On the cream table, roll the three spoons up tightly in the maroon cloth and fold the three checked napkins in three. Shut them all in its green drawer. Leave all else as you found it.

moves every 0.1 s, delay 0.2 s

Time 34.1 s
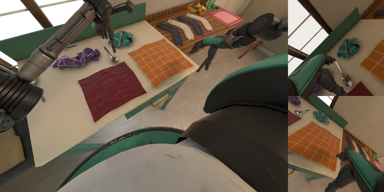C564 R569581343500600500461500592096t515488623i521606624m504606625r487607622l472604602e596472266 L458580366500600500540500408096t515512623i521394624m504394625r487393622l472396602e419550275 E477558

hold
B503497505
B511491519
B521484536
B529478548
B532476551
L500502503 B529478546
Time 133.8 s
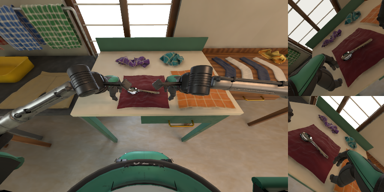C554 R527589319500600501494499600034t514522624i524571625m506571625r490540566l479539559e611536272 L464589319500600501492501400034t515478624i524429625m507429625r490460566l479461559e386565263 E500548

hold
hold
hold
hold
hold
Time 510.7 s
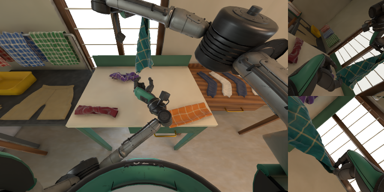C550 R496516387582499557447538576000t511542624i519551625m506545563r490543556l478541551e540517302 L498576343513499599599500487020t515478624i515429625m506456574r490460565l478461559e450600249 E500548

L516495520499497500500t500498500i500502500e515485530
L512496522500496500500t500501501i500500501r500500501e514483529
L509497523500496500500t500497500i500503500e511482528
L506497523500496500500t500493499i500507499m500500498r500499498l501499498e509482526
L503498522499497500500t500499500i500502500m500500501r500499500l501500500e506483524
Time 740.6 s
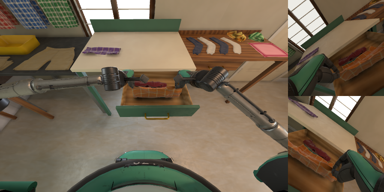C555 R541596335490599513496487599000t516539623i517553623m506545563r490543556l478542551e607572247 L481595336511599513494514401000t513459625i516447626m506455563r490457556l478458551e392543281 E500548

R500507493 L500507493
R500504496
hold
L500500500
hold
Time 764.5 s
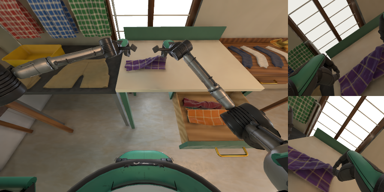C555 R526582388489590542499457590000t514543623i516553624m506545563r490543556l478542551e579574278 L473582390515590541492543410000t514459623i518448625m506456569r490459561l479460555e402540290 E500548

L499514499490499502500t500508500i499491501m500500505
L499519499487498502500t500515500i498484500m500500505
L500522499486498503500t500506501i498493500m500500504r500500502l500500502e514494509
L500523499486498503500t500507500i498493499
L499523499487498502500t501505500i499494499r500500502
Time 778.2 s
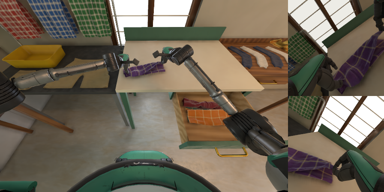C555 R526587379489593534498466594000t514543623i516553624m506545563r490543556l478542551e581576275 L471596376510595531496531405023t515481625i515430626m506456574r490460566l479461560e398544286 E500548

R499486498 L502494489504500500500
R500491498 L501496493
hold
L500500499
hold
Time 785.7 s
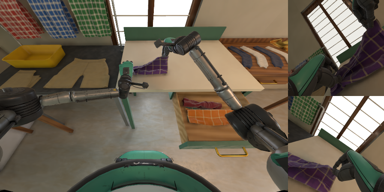C555 R525576377488593534495465594000t514543623i516553624m506545563r490543556l478542551e582573277 L478596373504564577504577436003t515466624i516440625m506457574r490460566l479461560e404558284 E500548

Lt500491497i501509497m500500498r500500498l500500498
Lt500499500i500502500m499500500r499500500l501500500
Lt501494498i501506498m500500499r500500499l501500499
Lt501488496i502512496m500500497r500500497l501500497
Lt502485494i503514494l501500497
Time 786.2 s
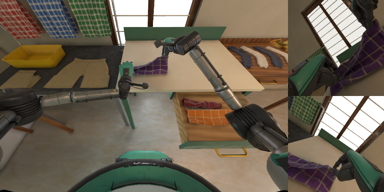C555 R525575377488593534495465594000t514543623i516553624m506545563r490543556l478542551e582573277 L478597373504564577504577436000t515461623i516446625m506457573r490460565l479461559e404558284 E500548

L500500499m500500497r500500497l501500497
Lt501484494i502514494m500500497r500500497l500500498
Lm500500497l500500498
Lm500500497r500500497l500500498
Lm500500497r500499497l500499498
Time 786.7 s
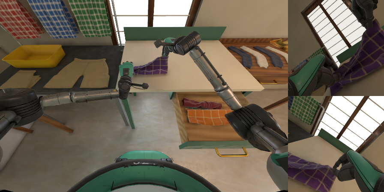C555 R525576377488593534495465594000t514543623i516553624m506545563r490543556l478542551e582573277 L478597373504564577504577436000t517461624i518447625m506457570r490460562l479461556e404558284 E500548

Lm500500497l500499498
Lm500500497
Lm500499498r499499499l500499499
Lm500499498l500499499
Lr500499499
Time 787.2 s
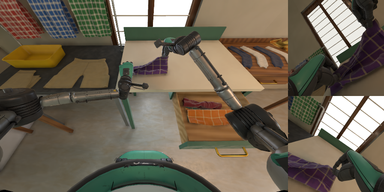C555 R525575377488593534495465594000t514543623i516553624m506545563r490543556l478542551e582573277 L478597373504564577504577436000t515461624i516447625m506456565r490459558l479460552e404558284 E500548

Lr500499499l500499499
hold
L500499500r500498499
R501499500 L500493502497501500500e497491502
R502498500 L499486504495502500500e494486503
R504496499 L498480506493503500500
R504495499 L498479506491503500500
R504493499500499500500 L499475505491503500500
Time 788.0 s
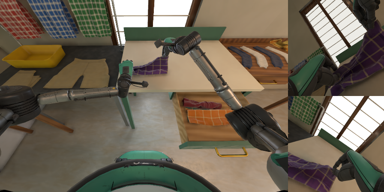C555 R526575377488593534495465594000t514543623i516553624m506545563r490543556l478542551e582573277 L478594374505566575503575434000t515461624i516447625m506455563r490457556l478458551e403556285 E500548

R504492499 L499474503491503500500
R505489499 L500472502490503500500
R505487498499500500500 L501470501490503499500e493475503
R504484497 L502468500490504499500
R504481496e505491505 L502468499490504500500
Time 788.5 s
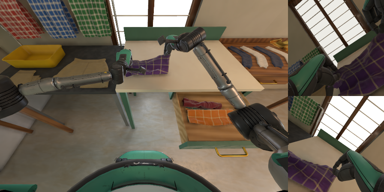C555 R528572377488593534494466594000t514543623i516553624m506545563r490543556l478542551e584572277 L477584375508576565500565424000t515461624i516447625m506455563r490457556l478458551e398547285 E500548

R504479495499500500500 L502467499490503500500
R505478494 L503468497490502500500
R505478493499500500500 L503468496491502500500
R505477492499500500500 L504470495492502500500
R504477490 L504471493493501500500e503481503
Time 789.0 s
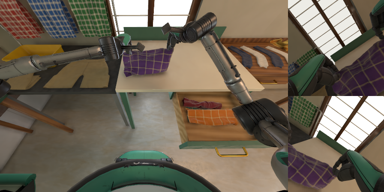C555 R530562374488594532494467594000t514543623i516553624m506545563r490543556l478542551e586567280 L478567374512587548496549413000t515461624i517447625m506455563r490457556l478458551e397535287 E500548

R504477489 L504473490493501500500e502481502
R504478487499500500500 L503474488494501501500
R504479486 L503477487494501501500
R503479487 L503478487495501500500
R503481487 L504480487496501500500
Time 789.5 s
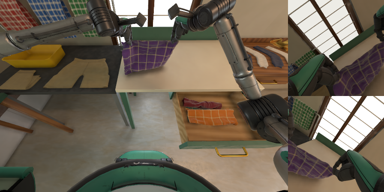C555 R532551369488594531494468595000t514543623i516553624m506545563r490543556l478542551e587564281 L480553370513592537493538408000t515461624i517447625m506455563r490457556l478458551e397526288 E500548

R503483488 L503483488497501500500
R503485489 L503486490498501500500
R502490494 L501491494498500501500
R500496497499500500500
R500500500
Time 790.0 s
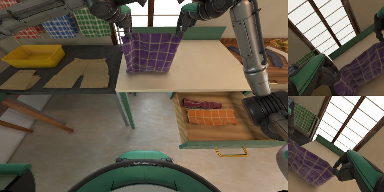C555 R534542363488594531494468595000t514543623i516553624m506545563r490543556l478542551e589560282 L482543364513594530492532406000t515461624i517447625m506455563r490457556l478458551e398522288 E500548

hold
hold
hold
hold
L501500499
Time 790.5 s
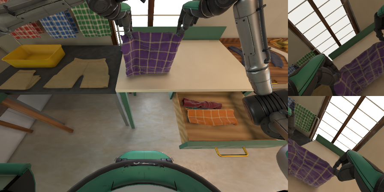C555 R534541362488595530494469595000t514543623i516553624m506545563r490543556l478542551e589560283 L482543363512595529492530405000t515461624i517447625m506455563r490457556l478458551e398521288 E500548

hold
hold
hold
hold
B499498500
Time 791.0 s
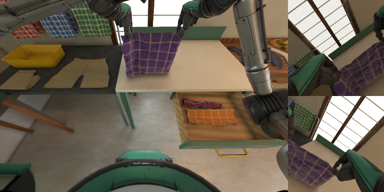C555 R534541362488595530494469595000t514543623i516553624m506545563r490543556l478542551e589560283 L482543363512595529492530405000t515461624i517447625m506455563r490457556l478458551e398521288 E500548

B497495500
B495489500
B492483500
B490477500
B487472500
B484468500
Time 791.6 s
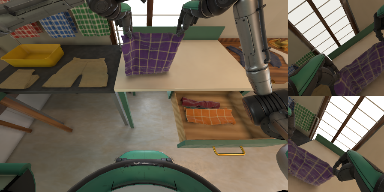C555 R534541362488595530494469595000t514543623i516553624m506545563r490543556l478542551e590560282 L482543363513595529492530405000t515461624i517447625m506455563r490457556l478458551e399521288 E500548

B482463500
B480459500
B479455500
B477453500
B476450500
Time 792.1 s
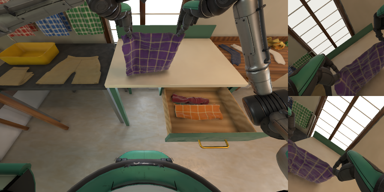C555 R534541362488595530494469595000t514543623i516553624m506545563r490543556l478542551e589560283 L482543363513595529492530405000t515461624i517447625m506455563r490457556l478458551e399521288 E500548

B475448500
B475447500
B475447500
B475447500
B475448500
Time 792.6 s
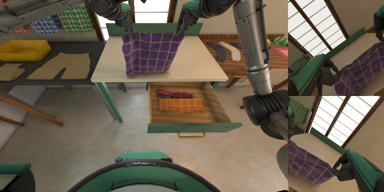C555 R534541362488595530494469595000t514543623i516553624m506545563r490543556l478542551e589560283 L482543363513595529492530405000t515461624i517447625m506455563r490457556l478458551e398521288 E500548

B476450500
B477452500
B479454500
B480458500
B482462500
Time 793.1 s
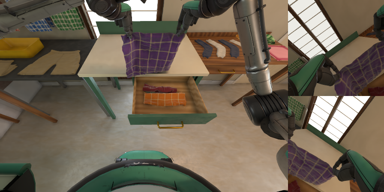C555 R534541362488595530494469595000t514543623i516553624m506545563r490543556l478542551e589560283 L482543363512595529492531405000t515461624i517447625m506455563r490457556l478458551e398521288 E500548

B484467500
L498499500500500499500 B487472500
B489477500
B492482500
L498501501 B494488500
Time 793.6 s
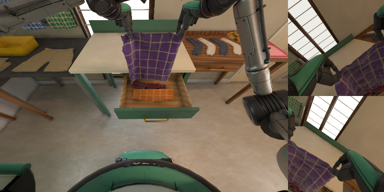C555 R534541362487595530494469595000t514543623i516553624m506545563r490543556l478542551e588560283 L482543363513595529492531405000t515461624i517447625m506455563r490457556l478458551e398521289 E500548

B497494500
hold
hold
hold
hold
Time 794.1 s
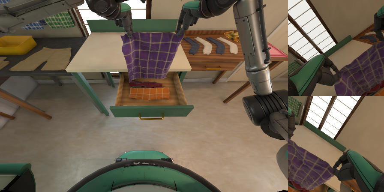C555 R534541362488595530494469595000t514543623i516553624m506545563r490543556l478542551e588560283 L482543363513595529492531405000t515461624i517447625m506455563r490457556l478458551e398521288 E500548

hold
hold
hold
hold
hold
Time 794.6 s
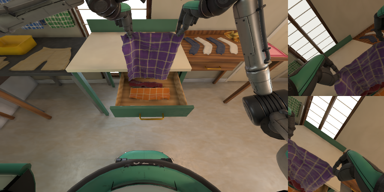C555 R534541362488595530494469595000t514543623i516553624m506545563r490543556l478542551e589560283 L482543363513595529492531405000t515461624i517447625m506455563r490457556l478458551e398521288 E500548

hold
hold
hold
hold
hold
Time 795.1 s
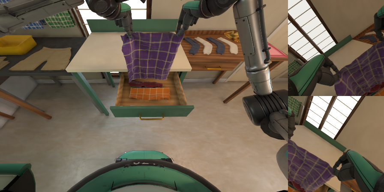C555 R534541362488595530494469595000t514543623i516553624m506545563r490543556l478542551e589560283 L482543363513595529492531405000t515461624i517447625m506455563r490457556l478458551e398521288 E500548

hold
hold
hold
hold
hold
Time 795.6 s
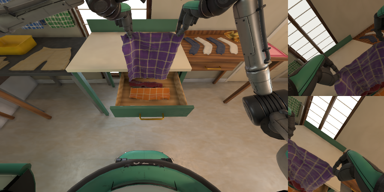C555 R534541362488595530494469595000t514543623i516553624m506545563r490543556l478542551e589560283 L482543363513595529492531405000t515461624i517447625m506455563r490457556l478458551e398521288 E500548

hold
hold
hold
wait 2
R500501501499500500500 L500504501499502500500
R500504502498501500500 L500508502498503500500
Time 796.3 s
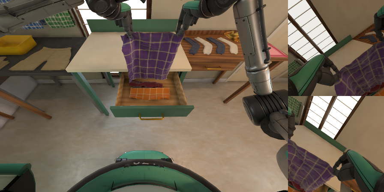C555 R534541362488595530494469595000t514543623i516553624m506545563r490543556l478542551e589560283 L482543363513595529492531405000t515461624i517447625m506455563r490457556l478458551e398521288 E500548

R499506503498501500500 L499512504498504500500
R499507503497501500500 L499514504498505500500
R499509504497501500500 L500515504497506500500
R500511504496501500500 L500516505496506501500
R500513505496501499500 L500518505496506501500
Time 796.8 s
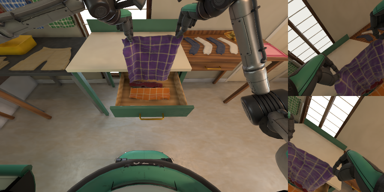C555 R534544363488596526495473596000t514543623i516554624m506545563r490543556l478542551e588560283 L482548364515596525486527405000t515461624i517447625m506455563r490457556l478458551e397523288 E500548

R500514505496501499500 L500518505496506501500
R500515505496500500500i503486494 L500518505496506501500
R500515505496500500500 L500517505496506501500
R500515505496500500500 L500516505496505501500
R500515504496500500500 L500515504497504501500
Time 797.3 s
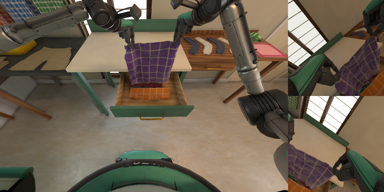C555 R534551366489597519496480598000t514543623i517553625m506545563r490543556l478542551e586561284 L482557367515597517475520405000t515461624i517447625m506455563r490457556l478458551e398527288 E500548

R500514503497500500500 L500513503497504501500e503501502
R500512502497500500500 L500510503497503500500e503499502
R500507501 L500505502498502500500
hold
hold
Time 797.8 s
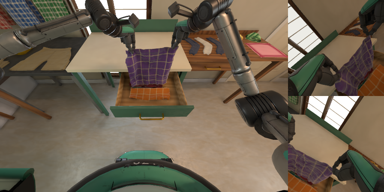C555 R534558368489598513496486599000t515543623i519553625m506545563r490543556l478542551e585562283 L482564369515598510468514406000t515461624i517447625m506455563r490457556l478458551e399528289 E500548

hold
hold
hold
L499499500
hold
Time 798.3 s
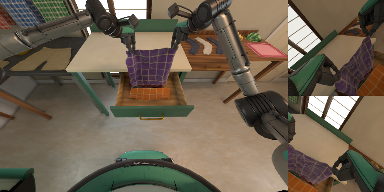C555 R534559368489598513496486599000t515543623i519553625m506545563r490543556l478542551e585563283 L482565368515598509468514406000t515461624i517447625m506455563r490457556l478458551e399528289 E500548

hold
hold
hold
hold
hold
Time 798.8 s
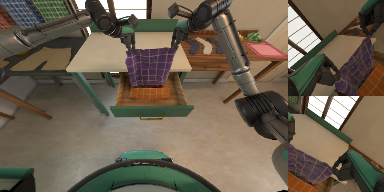C555 R534559368489598513496486599000t515543623i519553625m506545563r490543556l478542551e585563283 L482564369515598509468514406000t515461624i517447625m506455563r490457556l478458551e399528289 E500548

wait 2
R500504502 L501504502
R500508503 L501508503
R500512503500500499500 L501511503
R500512501 L501511501
R500512496 L501511496
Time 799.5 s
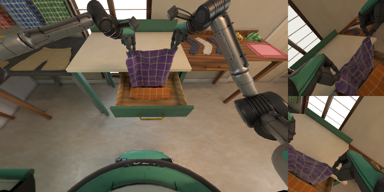C555 R534561369489598513496486599000t515543623i519553625m506545563r490543556l478542551e585563283 L482566369515598510468514406000t515461624i517447625m506455563r490457556l478458551e400529290 E500548

R500510492 L501511491501500500500
R501509488 L500509488
R501508486 L499508485
R500507484 L499508484
R499507483 L500508483
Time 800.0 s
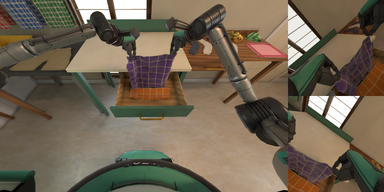C555 R534566365490599514496486599000t515543623i519553625m506545563r490543556l478542551e587566280 L482572366515598510468515406000t515461624i517447625m506455563r490457556l478458551e398532289 E500548

R500508482 L500508482
R500509482 L500508482
R500509481 L500509482
R500510482 L500510482
R500510482 L499511482499500501500e493501494
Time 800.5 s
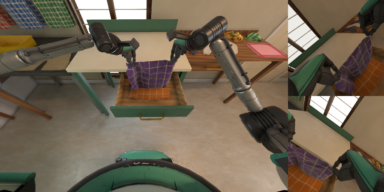C555 R534571357490599514496486599000t515543623i519553625m506545563r490543556l478542551e590570274 L482576358515598511468515406000t515461624i517447625m506455563r490457556l478458551e394534285 E500548

R500511483 L500512482e494501495
R500512483 L500512483e493502494
R500513483 L500514482
R500513483 L500513483
R500514484 L500513484
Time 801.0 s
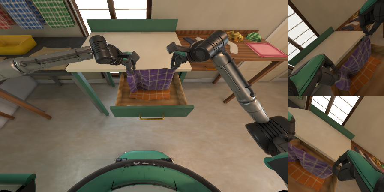C555 R534576348490599514496486599000t515543623i519553625m506545563r490543556l478542551e594573267 L482582348514599510468514406000t515461624i517447625m506455563r490457556l478458551e391535282 E500548

R500514484 L500513485
R500513485 L500513485500499500500
R500513486 L499513486
R500513486e509500486 L500513486500499500500
R500513487 L500512487500498500500
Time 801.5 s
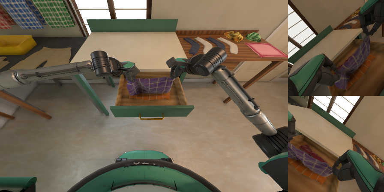C555 R534583340490599514496486599000t515543623i519553625m506545563r490543556l478542551e598575259 L482589340514599510469514406000t515461624i517447625m506455563r490457556l478458551e389538279 E500548

R500512487 L500512487
R500511489 L500511488500498500500
R500510489 L500511489
R500510490 L500510490500498500500
R500510491 L500510491500498500500
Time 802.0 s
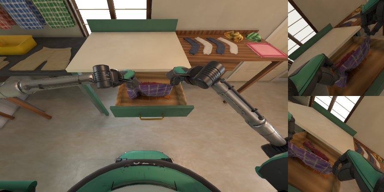C555 R534589333490599513496486599000t515543623i519553625m506545563r490543556l478542551e601576252 L482595334514598511472514405000t515461624i517447625m506455563r490457556l478458551e388542277 E500548

R500509492 L500509492500498500500
R500508493 L500508493
R500504496 L500505496500499500500
hold
hold
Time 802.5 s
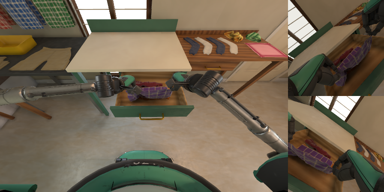C555 R534594329490599513496486599000t515543623i519553625m506545563r490543556l478542551e603576248 L482600330513599511474514404000t515461624i517447625m506455563r490457556l478458551e387544276 E500548

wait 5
R499499505 L500499504
R499499510 L500498510
R500499515500500501500 L500498514e503495505
R501499516 L500498516
R501498518 L500498517
